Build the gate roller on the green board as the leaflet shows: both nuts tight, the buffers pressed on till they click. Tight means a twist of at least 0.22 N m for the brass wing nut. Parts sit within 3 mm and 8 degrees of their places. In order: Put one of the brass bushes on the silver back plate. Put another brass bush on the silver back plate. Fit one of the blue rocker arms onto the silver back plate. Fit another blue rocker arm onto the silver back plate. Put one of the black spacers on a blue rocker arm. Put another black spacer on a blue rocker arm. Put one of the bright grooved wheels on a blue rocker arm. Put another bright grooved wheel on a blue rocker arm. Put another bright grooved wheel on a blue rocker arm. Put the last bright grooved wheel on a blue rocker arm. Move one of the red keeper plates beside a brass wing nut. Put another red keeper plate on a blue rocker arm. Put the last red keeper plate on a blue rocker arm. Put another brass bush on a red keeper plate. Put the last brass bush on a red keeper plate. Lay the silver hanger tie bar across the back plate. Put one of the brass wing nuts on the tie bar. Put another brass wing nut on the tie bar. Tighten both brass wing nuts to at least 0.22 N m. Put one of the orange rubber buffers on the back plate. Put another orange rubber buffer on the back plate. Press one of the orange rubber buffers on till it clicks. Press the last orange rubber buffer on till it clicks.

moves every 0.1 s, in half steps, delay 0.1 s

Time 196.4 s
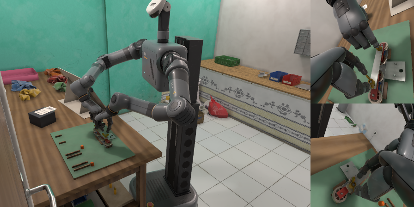C523 R421659540500600500591500458007t517530623i525563625m506544574r487540566e416594634 L437660517502600501599498484007t517470623i525437625m506456574r487459567e528598453

R506500501501384498500 L504500500497394501500
R506500501502382501500 L504500502497396501500
R504504502502390501500e503482414 L504504502498404499500e457584584
R502516501502430501500 L505518504498438499500
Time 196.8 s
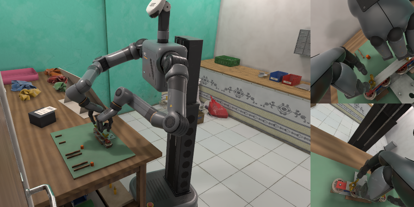C523 R422659540500600499592500539007t517530623i525563625m506544574r487540566e415593614 L438660517501600501582499557007t517470623i525437625m506456574r487459567e526620468

R500528500502476501500 L501530503498480499500
R500528500502516501500 L500528500498514499500
R500520500502544501500 L500518500498538499500
R498508499500574500500 L499508497498564499500e525442439
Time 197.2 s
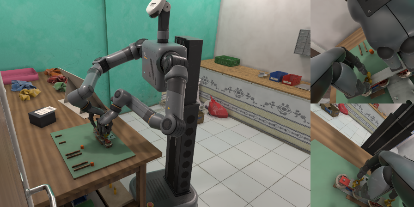C523 R422665540500600500587500549007t517530623i525563625m506544574r487540566e416593607 L438665517501600501577499564007t517470623i525437625m506456574r487459567e524626474

R497502501500596500500 L497502497500586500500e526418424
R497500501500602500500 L496498498502592501500t499499500
R497500501500600500500t500500501 L496498498502592501500
R497500503498596499500e512506593 L496498498502590501500t498499500e495408446
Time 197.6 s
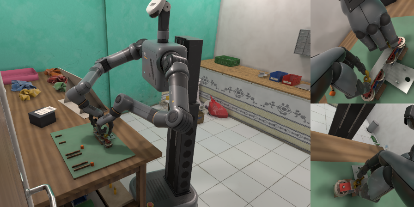C523 R422665540500600501598500483007t516529623i525563625m506544574r487540566e416597621 L438666517502600500600498509008t518471624i525437625m506456574r487459567e529611460

R498498504498594499500 L496496498502588501500t498499500
R498500504498590499500t501500500 L494496499502586501500t498499500
R501500503497588501500t502500500 L494498499502584501500
R501500503499582502500 L496498500502580501500t498498500
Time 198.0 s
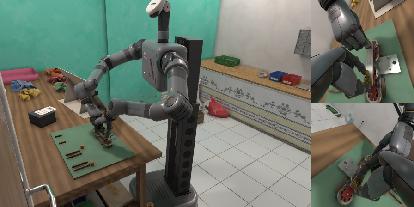C523 R421665541501600501565501424008t516529624i525563625m506544574r487540566e419598639 L437666517501600500585499447008t517471624i525437625m506456574r487459567e525593451

R501500503500576500500 L495498502500576500500
R502500501498574499500 L495498502500576500500
R502500501497576501500t502501499 L495498502500580500500
R502500501499578502500 L498496506500584500500
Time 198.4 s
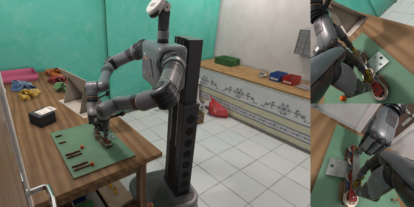C523 R421665541501600501513501401008t516529624i525563625m506544574r487540566e425601650 L436666517500600499544499410007t517471624i525437625m506456574r487459567e511579449

R502500501499584502500t502501499 L499496506501594498500
R502500501499592502500 L501498507501602498500
R501500503499596502500t502501500 L500498509501608498500t499498499
R501500503501598503500 L503498508501612498500e414518548
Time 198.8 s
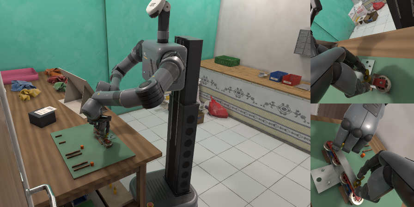C523 R421665541502600500452501412008t517529623i525563625m506544574r487540566e437616653 L436666518499600500477500403008t516471624i525436625m506456574r487459567e498580453

R502500501501602503500t502502500 L504498506501614498500t500498499
R504498502501586503500 L505496504499594497500
R502494501501532503500 L503494503499536497500
R501490498501472503500t501502500 L499490502498474499500e515488487
